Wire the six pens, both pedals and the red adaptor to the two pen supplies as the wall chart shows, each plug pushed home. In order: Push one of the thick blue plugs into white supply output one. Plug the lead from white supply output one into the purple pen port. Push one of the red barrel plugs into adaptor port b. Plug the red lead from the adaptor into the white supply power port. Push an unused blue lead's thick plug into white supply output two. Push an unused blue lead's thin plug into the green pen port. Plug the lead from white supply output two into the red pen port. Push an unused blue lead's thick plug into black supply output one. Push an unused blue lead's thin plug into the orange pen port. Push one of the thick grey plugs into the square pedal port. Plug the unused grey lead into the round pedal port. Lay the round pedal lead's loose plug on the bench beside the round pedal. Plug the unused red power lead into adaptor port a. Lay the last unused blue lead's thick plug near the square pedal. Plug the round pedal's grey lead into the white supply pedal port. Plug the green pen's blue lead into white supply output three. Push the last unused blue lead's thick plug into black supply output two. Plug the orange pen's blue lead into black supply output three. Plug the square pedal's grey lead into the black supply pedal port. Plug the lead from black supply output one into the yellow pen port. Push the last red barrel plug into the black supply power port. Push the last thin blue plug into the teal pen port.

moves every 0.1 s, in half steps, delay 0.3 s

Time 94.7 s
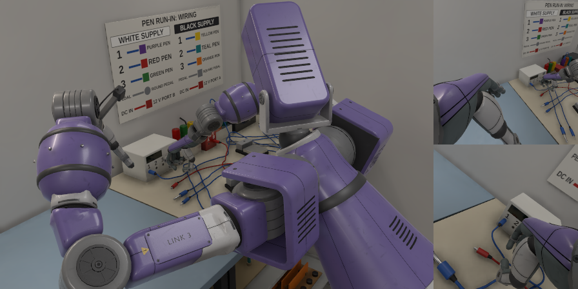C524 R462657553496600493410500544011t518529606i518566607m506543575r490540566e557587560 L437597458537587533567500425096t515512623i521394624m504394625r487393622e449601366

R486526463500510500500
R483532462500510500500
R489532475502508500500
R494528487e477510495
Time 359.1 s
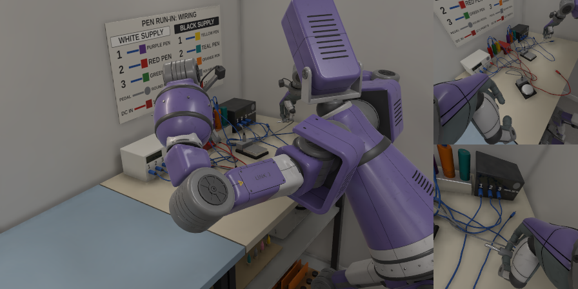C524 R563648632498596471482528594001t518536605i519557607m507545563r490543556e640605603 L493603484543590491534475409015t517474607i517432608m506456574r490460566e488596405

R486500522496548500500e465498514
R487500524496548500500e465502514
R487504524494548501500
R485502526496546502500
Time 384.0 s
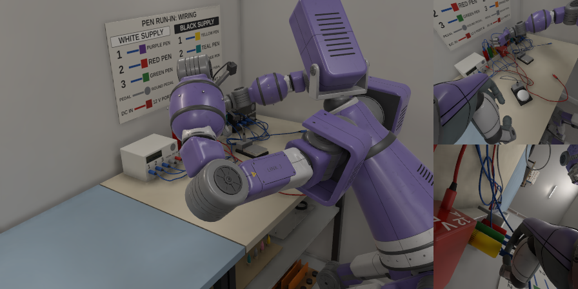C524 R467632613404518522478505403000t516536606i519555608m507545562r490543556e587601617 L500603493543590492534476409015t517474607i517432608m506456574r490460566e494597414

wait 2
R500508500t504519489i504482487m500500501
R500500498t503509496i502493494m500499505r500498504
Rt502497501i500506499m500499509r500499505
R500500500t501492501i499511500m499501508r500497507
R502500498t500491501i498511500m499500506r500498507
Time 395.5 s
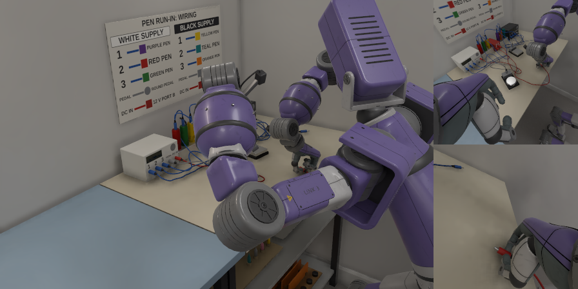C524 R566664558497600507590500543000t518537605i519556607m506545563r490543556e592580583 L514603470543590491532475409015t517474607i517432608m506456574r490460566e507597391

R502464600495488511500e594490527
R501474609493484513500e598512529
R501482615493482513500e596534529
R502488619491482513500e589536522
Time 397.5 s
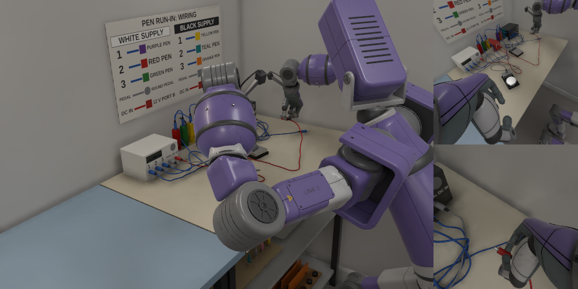C524 R563649640471592475560538571000t518536605i519556608m506545563r490543556e627591594 L514603470542590491532475409015t517474607i517432608m506456574r490460566e507597391

B511493500
B524485500
B537477499
B544472499
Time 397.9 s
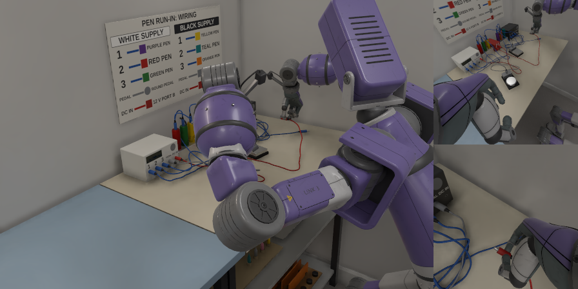C524 R563649641471592476560538571000t518536605i519556608m506545563r490543556e627591596 L514603471542590491532476409015t517474607i517432608m506456574r490460566e507597393

B545471499
B540474500
B529481500
B515490500
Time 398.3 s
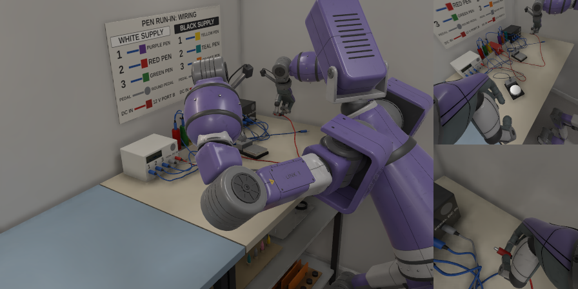C524 R556649660471592475560538571000t518536605i519556608m506545563r490543556e620591615 L507603491542590491532475409015t517474607i517432608m506456574r490460566e500597412

Ri505481484
hold
hold
hold
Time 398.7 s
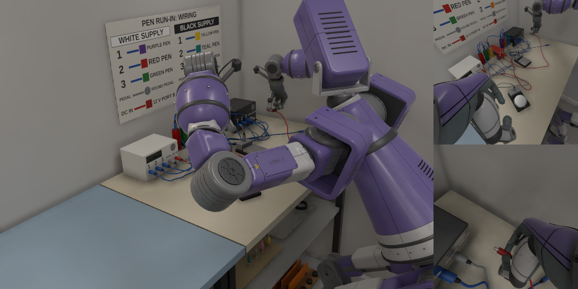C524 R553650670471592475560538570000t518536605i519556608m506545563r490543556e617591624 L503603500543590490532475409015t517474607i517432608m506456574r490460566e496597421

hold
hold
hold
hold
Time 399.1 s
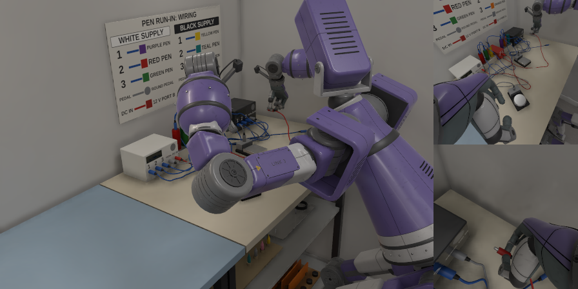C524 R553649669471592475560538571000t518536605i519556607m506545563r490543556e617591623 L504603499542590491532475409015t517474607i517432608m506456574r490460566e497597420

R487530506
R475558511
R464556518
R459532527
R461514529
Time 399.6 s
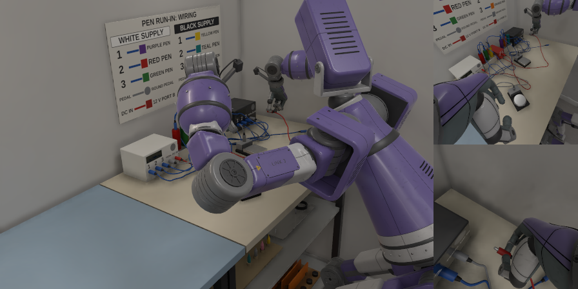C524 R551655670471592475560538571000t518536605i519556607m506545563r490543556e614593624 L504603499542590491532475409015t517474607i517432608m506456574r490460566e497597420

R471506524
R484502514
hold
R500500500502500500500
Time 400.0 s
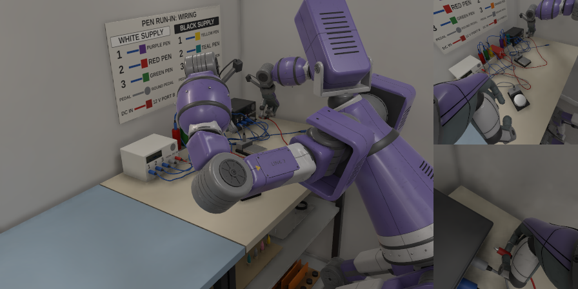C524 R543660675471592475560538570000t518536605i519556607m506545563r490543556e602597623 L504603499542590491532475409015t517474607i517432608m506456574r490460566e497597420

hold
R500500500
hold
R498500502500498502500
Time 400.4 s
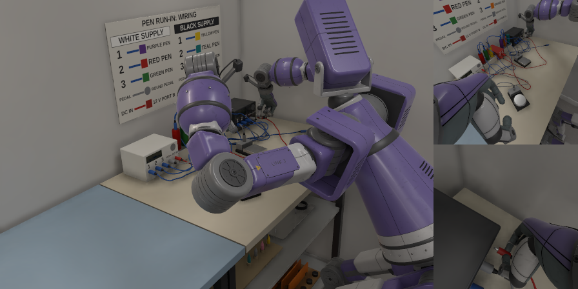C524 R543660676471592476560538571000t518536605i519556607m506545563r490543556e601597623 L504603499542590491532475409015t517474607i517432608m506456574r490460566e497597420

R496500504502498504500
R495498505502498504500
R492498503
R493500505502498502500
R491500505
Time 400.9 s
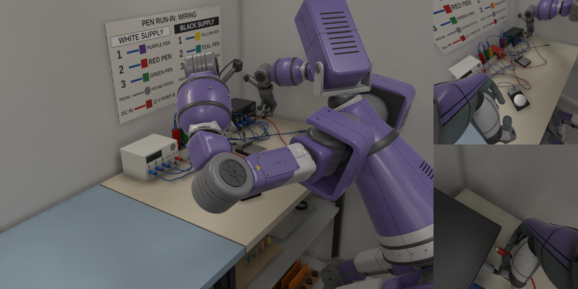C524 R542660676470592476559538572000t518536605i519556607m506545563r490543556e601597623 L504603499542590491532475409015t517474607i517432608m506456574r490460566e497597420

R491500507
R491500507
hold
hold
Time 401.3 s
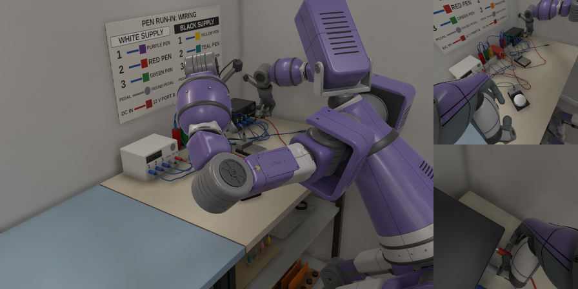C524 R540660678469592477557538573000t518536605i519556607m506545563r490543556e599597623 L504603499542590491532475409015t517474607i517432608m506456574r490460566e497597420

hold
Rt502518491i505480484
R496500502
R495500505
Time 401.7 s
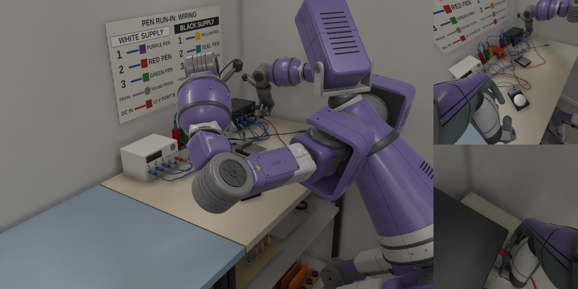C524 R540660678469592477557538573000t518536605i519556607m506545563r490543556e598598622 L504603499542590491532475409015t517474607i517432608m506456574r490460566e497597420

R491500505
R489500507
R485500508
R483498508
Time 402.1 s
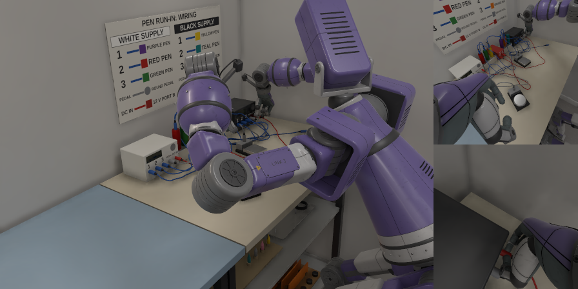C524 R539660679469592477558538573000t516536605i519556607m506545563r490543556e597598622 L504603499542590491532475409015t517474607i517432608m506456574r490460566e497597420

R481498508
R481498508t507519488i505481486
hold
hold
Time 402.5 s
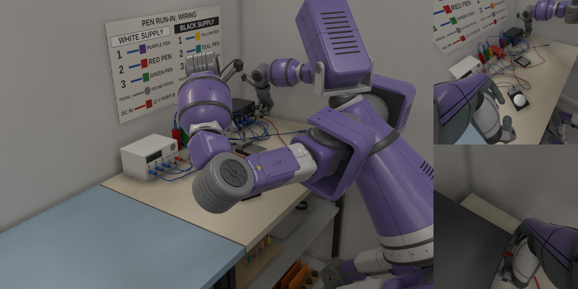C524 R539660680469592477558538572000t512537605i519556608m506545563r490543556e594599622 L504603499542590491532476409015t517474607i517432608m506456574r490460566e497597421

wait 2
R487500508
R489500507
R489500507
R489502505
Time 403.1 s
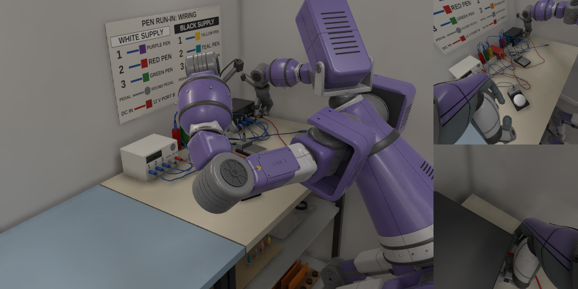C524 R538660680469592477558537572000t511537605i519556608m506545563r490543556e594599621 L504603499542590491532476409015t517474607i517432608m506456574r490460566e497597420

R486502504
hold
R484502502
R484500500
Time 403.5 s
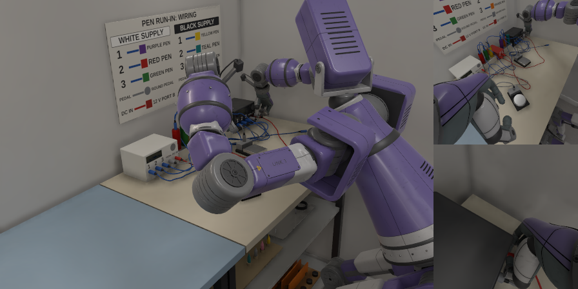C524 R538660680469592477558537572000t511537605i519556608m506545563r490543556e594599621 L504603499542590491532476409015t517474607i517432608m506456574r490460566e497597420

R484498500
R486496502
R486494504
R487494506
R489496507
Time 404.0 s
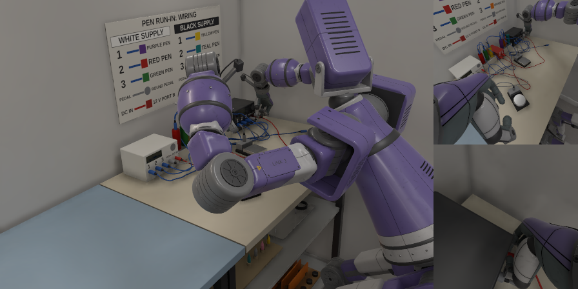C524 R538660680469592477558537572000t511538604i519556608m506545563r490543556e594599621 L504603499542590491532476409015t517474607i517432608m506456574r490460566e497597421

R489498507
R489500507
R487500506
R486500504
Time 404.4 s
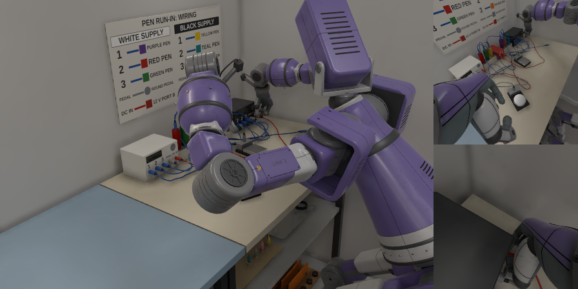C524 R538660680469592477558538572000t511537605i519556608m506545563r490543556e594599621 L504603499542590491532476409015t517474607i517432608m506456574r490460566e497597420

hold
hold
hold
R489496505
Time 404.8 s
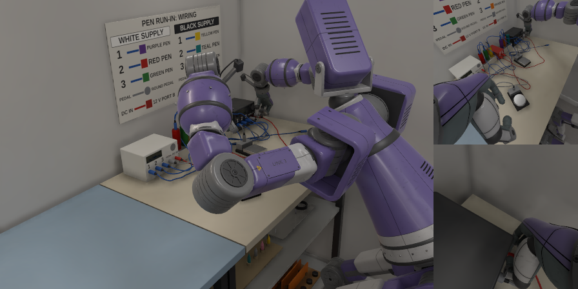C524 R538660680469592477558538572000t511537605i519556608m506545563r490543556e594599621 L504603499542590491532476409015t517474607i517432608m506456574r490460566e497597420

R489494509
hold
hold
R489498507
R489502507
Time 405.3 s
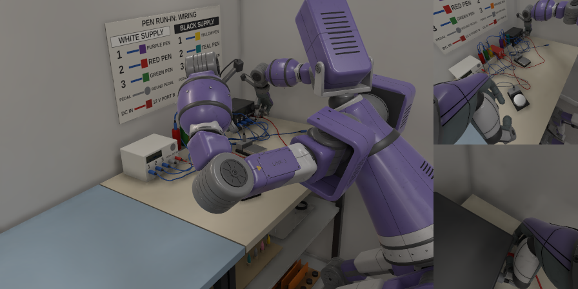C524 R538660680469592477558538572000t510537605i519555608m506545563r490543556e593599621 L504603499542590491532476409015t517474607i517432608m506456574r490460566e497597420

R489504507
R486504504
R484504502
R484500500
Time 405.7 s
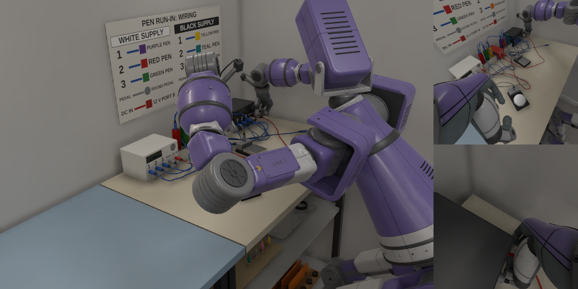C524 R538660681469592477558538572000t510537605i519555608m506545563r490543556e593599621 L504603499542590491532476409015t517474607i517432608m506456574r490460566e497597420

R484498500
R484494500
R484492504
R487492506
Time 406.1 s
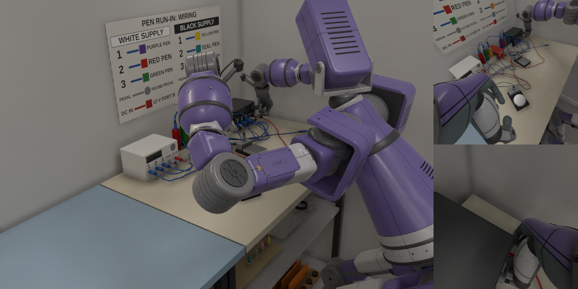C524 R538660680469592477558537572000t510537604i519555608m506545563r490543556e594599621 L504603499542590491532476409015t517474607i517432608m506456574r490460566e497597421

R487494508
R487496510
R487498508
R484500504
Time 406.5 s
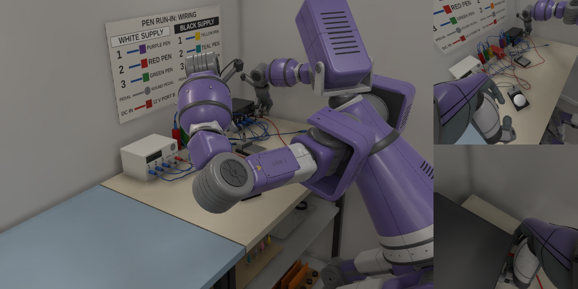C524 R538660680469592477558538572000t510537605i519555608m506545563r490543556e593599621 L504603499542590491532476409015t517474607i517432608m506456574r490460566e497597420

hold
hold
hold
R488498503t505510495i502490494
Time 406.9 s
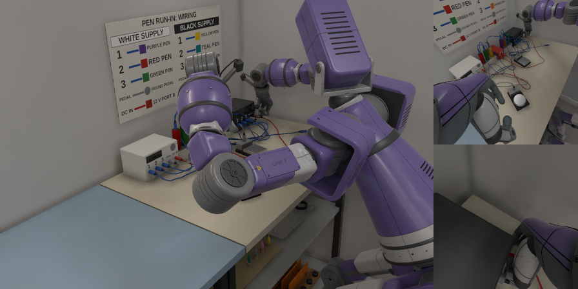C524 R538660681469592477558537572000t510537605i519555608m506545563r490543556e593599621 L504603499542590491532476409015t517474607i517432608m506456574r490460566e497597420

R490498501t500499500i500499500
R492500501i500501500
R496500498t501498500i500501500
Rt501498499i500501499
R504500498t501497500i500502499
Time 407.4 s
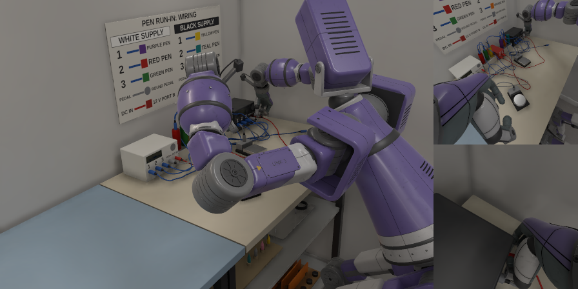C524 R537659681468592477557538573000t509536605i518556609m506545563r490543556e593599621 L504603499542590491532475409015t517474607i517432608m506456574r490460566e497597420

R507502493t503495501i499506499m500499504r500498504
R515500488t505496502i499506500m500499506r500497506
R520500484t506499501i500503500m500500506r500497507
R524500483m500500506r500499505
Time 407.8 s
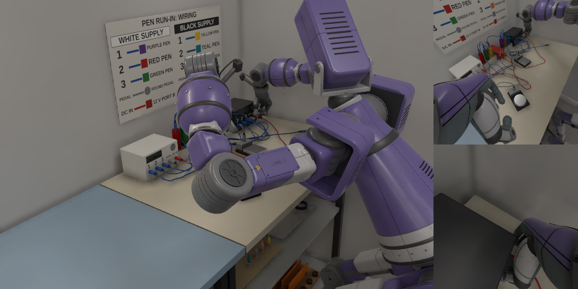C524 R537660680469592477557538573003t510533604i518559608m506545563r490543556e595599622 L504603499543590491532475409015t517474607i517432608m506456574r490460566e497597420

R517500488t503501500i500499500m500500505r500500504
Rm500499504
R500500498m500500502
hold
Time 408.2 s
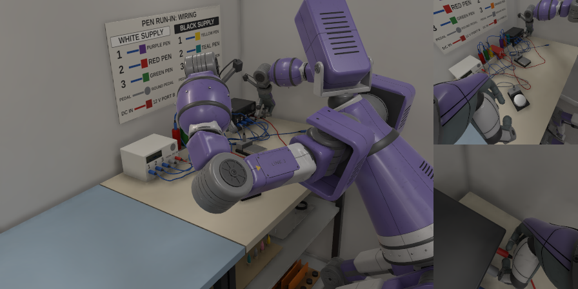C524 R542660677469592477557537573007t516531606i518563608m506544571r490540564e602597623 L504603499543590491532475409015t517474607i517432608m506456574r490460566e497597420

Rm500500501
hold
R502506498
R502510498
R502508500
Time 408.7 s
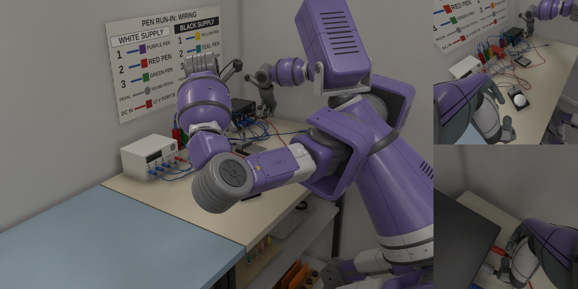C524 R542660677469592477557538573007t517531606i518563608m506543574r490540566e603597623 L504603499542590491532475409015t517474607i517432608m506456574r490460566e497597420

hold
hold
hold
Rt500505500i501495500
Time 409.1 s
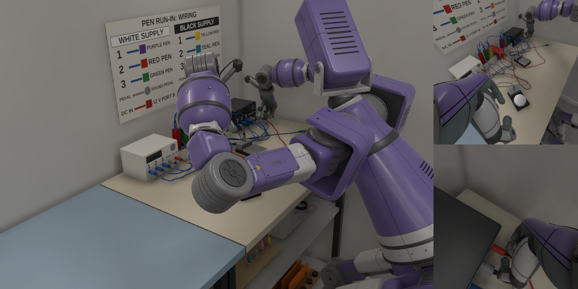C524 R542661676469592477557538573006t517531606i518563608m506543574r490540566e603598623 L504603499542590491532475409015t517474607i517432608m506456574r490460566e497597420

hold
Ri500495500
Rt500499500i500495500
Rt500496500i500495500
R500502500i501495500
Rt500501500i500499499
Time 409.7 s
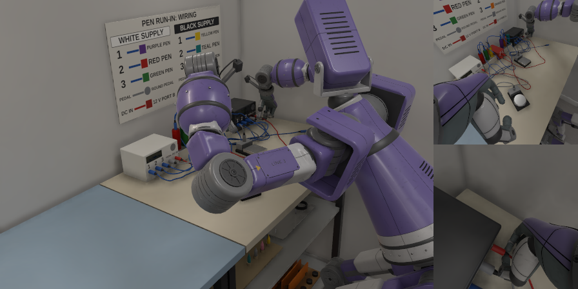C524 R542661676469592477557538573000t517535606i518557608m506543574r490540566e603598623 L504603499542590491532475409015t517474607i517432608m506456574r490460566e497597420

Rt501505499i501498498m500500499r500500499
Rt501508497i501495496m500500497r500500497
Rt501508496i501494496
Rt501507497i501494497m500500497r500500497
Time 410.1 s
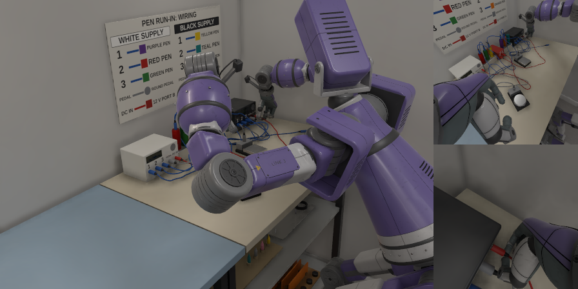C524 R542661676469592477557538573000t517534606i519554607m506543574r490540565e603598623 L504603499542590491532475409015t517474607i517432608m506456574r490460566e497597420

Rm500500497r500500497
Rt501507497m500500497
Ri501494497m500500497r500500497
R500496500m500500497
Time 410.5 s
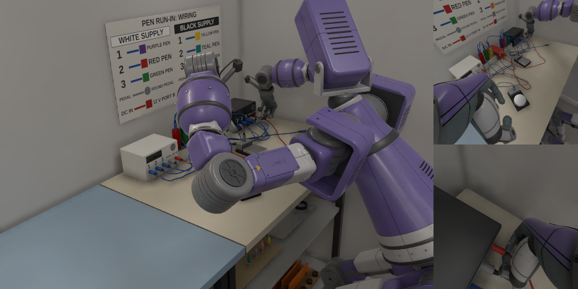C524 R542661676469592477557538573000t518536605i519552607m506543570r490541561e603598623 L504603499542590491532475409015t517474607i517432608m506456574r490460566e497597420

R498492498m500500497r500501497
R496492498
R492494501i501493497m500500497r500501498
R491498505
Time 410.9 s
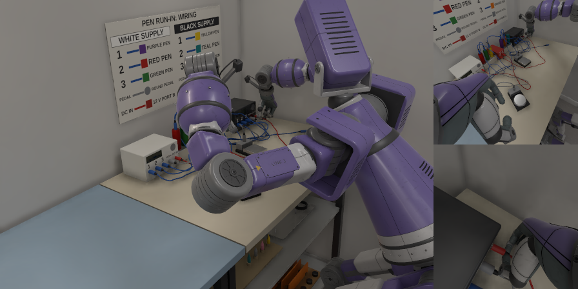C524 R542661676469592477557538573000t518537605i519552607m507543566r490541558e603597623 L504603499542590491532475409015t517474607i517432608m506456574r490460566e497597420

R489500505
R487500506t501507497m500501499r500502499
R485498508
R483498510
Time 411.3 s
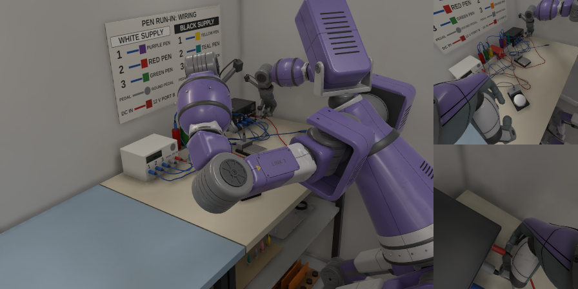C524 R542660677469592477558538572000t517537605i519553608m507543563r490542556e602598623 L504603499542590491532476409015t517474607i517432608m506456574r490460566e497597420

R481498510
R481500508
R479498509
R498502502500500500500
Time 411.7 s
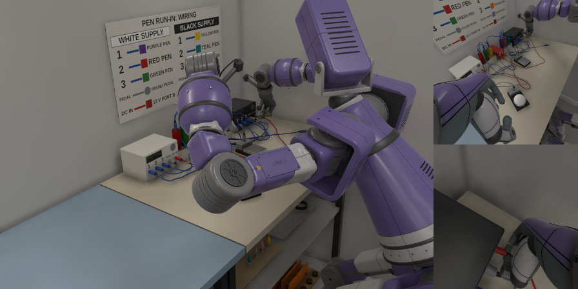C524 R541660678469592477558538572000t515537605i519553608m507544563r490544555e599598623 L504603499542590491532476409015t517474607i517432608m506456574r490460566e497597420

Rt504507497i502491494m500501500
hold
hold
hold
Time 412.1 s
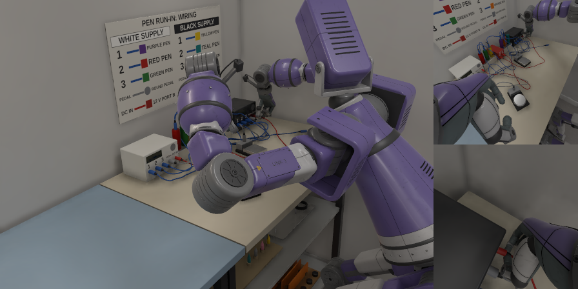C524 R541661678469592477558538572000t515537605i520553608m507545563r490544555e600598623 L504603499542590491532476409015t517474607i517432608m506456574r490460566e497597420

R492498503
Rt502508497i499492495
R496498500t502506498i499494496m500499501r500499501
R500500498t502499501i499502498m500499505r500498505
R502500498t502493501i499511500m500500507r500499507
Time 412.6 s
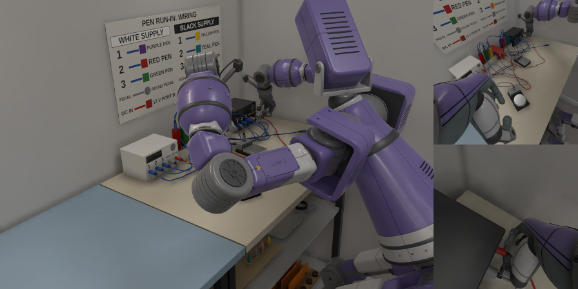C524 R541661678469592477559538572000t516537605i520553608m507545563r490544555e600598623 L504603499542590491532475409015t517474607i517432608m506456574r490460566e497597420

R502500498t501491501i498512500m500500506r500498509
Rt500491501i498511500m500500506
R502498500t500496500i499504500m500499505
R504490504t500499500
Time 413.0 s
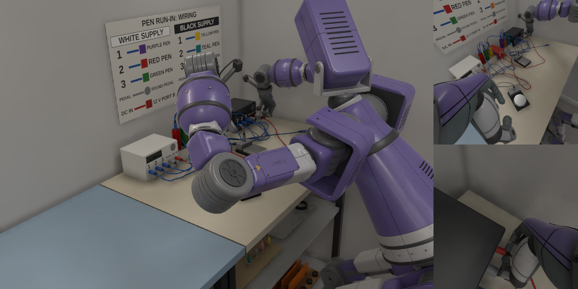C524 R541660677469592477558538572006t517532606i518562608m507545569r490542563e601598623 L504603499542590491532475409015t517474607i517432608m506456574r490460566e497597420

R507482505
R516470502500498500500t500501500
R528460495502496500500
R532442478504490500500
